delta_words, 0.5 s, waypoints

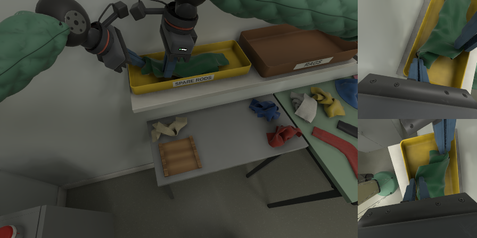R -39 316 350, -27 96 -3, -24 -4 97, 11. L -127 336 412, 47 79 39, 37 23 -90, 2. Base. Camera 748, -2 85 52, 100 3 0

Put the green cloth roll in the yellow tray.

R right 32 up 27 away 16 tipaway 0 open 9 L right 0 close 2 B501500500
